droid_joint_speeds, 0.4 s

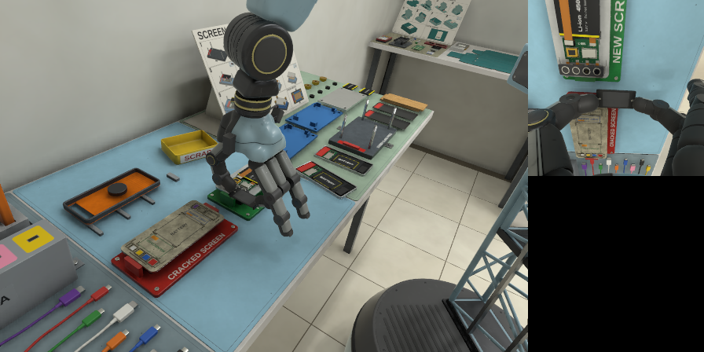R joints 9 51 13 106 -24 25 -120, 695 11 868, 0 0 -100, -78 63 0, 49, tips 0 -37 160, 30 111 168, 0 35 161, -30 111 168. Torso joints 623. Camera 740 553 1285, -12 -82 -56, -99 8 10

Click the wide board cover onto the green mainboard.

[0.28, 0.02, 0.04, -0.04, -0.06, 0.03, -0.21, 0.78, 0.000, 0.000, 0.000, 0.000, 0.000, 0.000, 0.000, 0.000, 0.000, 0.000, 0.000, 0.000, 0.000]
